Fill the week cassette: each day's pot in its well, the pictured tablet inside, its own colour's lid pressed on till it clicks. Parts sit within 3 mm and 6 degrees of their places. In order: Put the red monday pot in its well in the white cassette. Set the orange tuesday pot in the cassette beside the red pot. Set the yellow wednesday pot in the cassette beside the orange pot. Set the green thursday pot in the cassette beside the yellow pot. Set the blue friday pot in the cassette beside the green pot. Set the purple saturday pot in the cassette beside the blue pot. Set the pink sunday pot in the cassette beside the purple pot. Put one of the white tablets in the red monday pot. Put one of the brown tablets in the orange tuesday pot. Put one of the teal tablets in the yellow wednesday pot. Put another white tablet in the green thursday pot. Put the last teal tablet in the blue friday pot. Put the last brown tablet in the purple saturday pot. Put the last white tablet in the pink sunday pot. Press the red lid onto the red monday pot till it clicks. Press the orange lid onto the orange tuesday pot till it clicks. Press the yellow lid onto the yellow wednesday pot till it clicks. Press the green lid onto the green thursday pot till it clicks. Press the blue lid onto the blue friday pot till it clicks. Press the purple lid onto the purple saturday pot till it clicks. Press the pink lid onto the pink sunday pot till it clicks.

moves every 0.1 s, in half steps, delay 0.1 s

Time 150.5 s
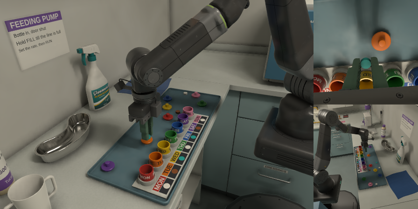C529 R488609399499600500544500590017e560492405

R543494478
R525500487
R512502495
hold
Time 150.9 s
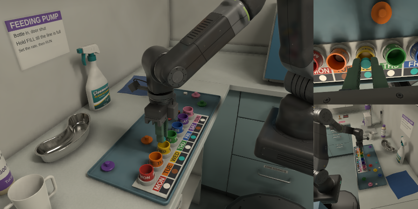C529 R498608393499600500544500590017e567488403

hold
hold
R502508500
R502518500
R502520500
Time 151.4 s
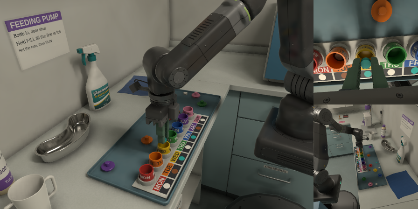C529 R498609393500600500544500590017e566488403

R502514502500500500510
R502506502500500500505
hold
hold
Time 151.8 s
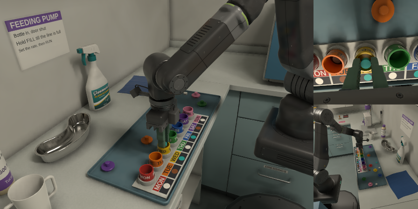C529 R498612393500600500544500590017e565489402

hold
hold
hold
hold
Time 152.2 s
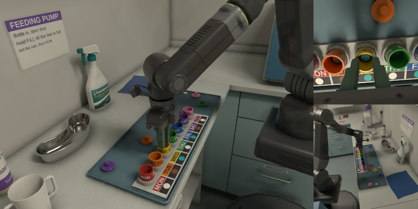C529 R498612393500600500544500590022e565489402

hold
R500490508
R499480518500500500505
R496478546
R494486576
R493496597
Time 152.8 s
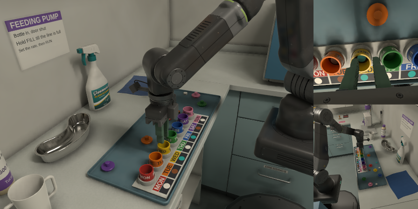C529 R497609398500600500544500590027e566488405

R492504607
R490506609
R490508609
R492508609
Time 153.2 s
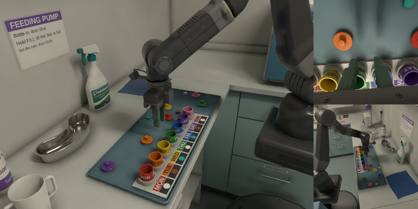C529 R495609420500600500544500590027e563488415

R492508609
R492508609
R492510609
R491510601
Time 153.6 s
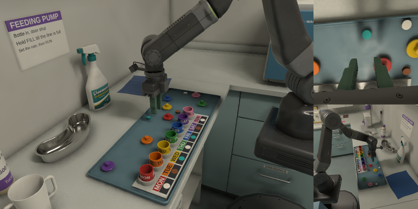C529 R493611443500600500544500590027e559490425

R495512586
R495512560
R500512536
R501506516
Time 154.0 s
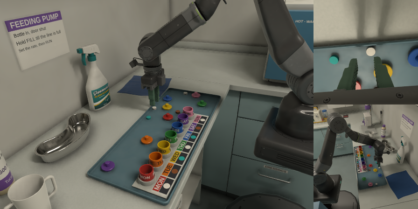C529 R491614461500600500544500590027e555494434

hold
hold
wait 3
R502498498
hold
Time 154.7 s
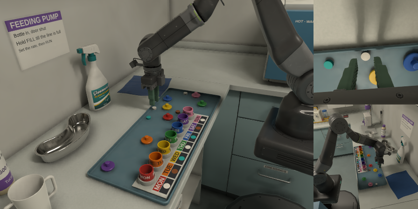C529 R491615463500600500544500590027e554494435

hold
hold
R502514500
R502528500
R504530500
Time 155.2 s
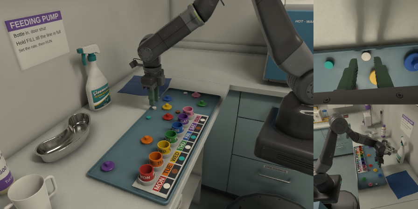C529 R491616463500600500544500590027e553495435

R504520500
R502508500
hold
hold
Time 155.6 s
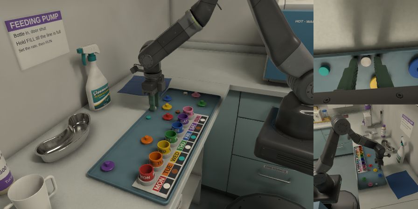C529 R491621463500600500544500590027e551497436

R502498500500500500497
hold
hold
hold
R504498500500500500497
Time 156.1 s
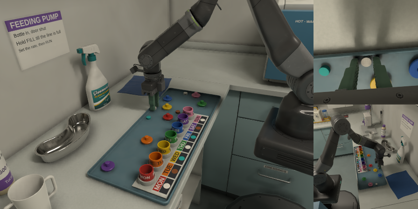C529 R491621463500600500544500590024e551497436

hold
R502498500500500500497
hold
R502500502500500500497
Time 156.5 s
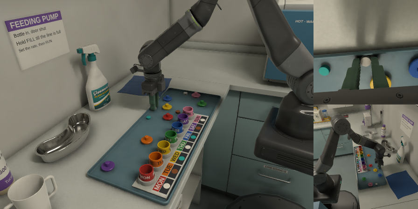C529 R491621463500600500544500590018e551497436

hold
hold
hold
R504486496
R505472488
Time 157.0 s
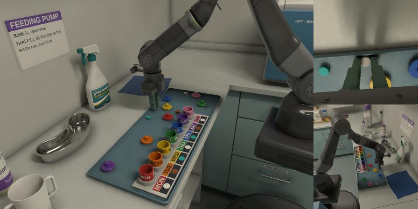C529 R491621463500600500544500590016e551497436

R512460461
R518456433
R525462409
R527474398
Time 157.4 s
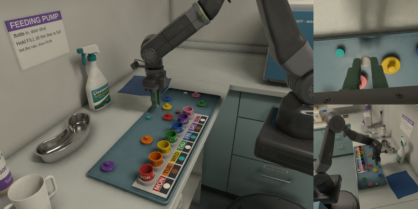C529 R494613453500600501544500590016e557492431

R528482392
R528482390
R530482390498500500500
R530484392
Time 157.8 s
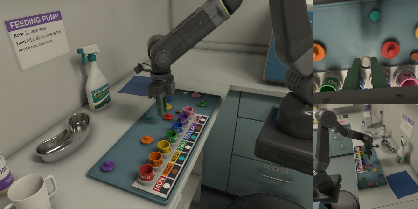C529 R499609429500600501544499590016e565487420

R527488398
R523492411
R517498437
R512502461
